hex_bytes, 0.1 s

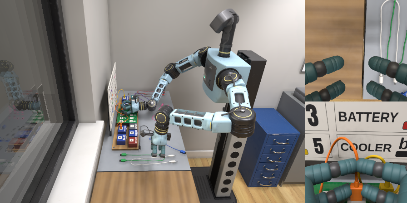R -196 777 1309, -99 8 -7, -7 -3 100, 0, tips 19 -4 107, 19 6 107, -19 13 107, -19 -12 107. L 42 721 798, -12 99 0, -6 0 100, 27, tips 19 21 109, 19 -21 109, -19 -21 109, -19 21 109. Base. Camera 854, 2 48 88, 100 -4 0

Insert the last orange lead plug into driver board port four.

7EB802802800800800FFF800800800800800800800800800800800800800800800800800800C2A800800800800800800800800800800800800800800800
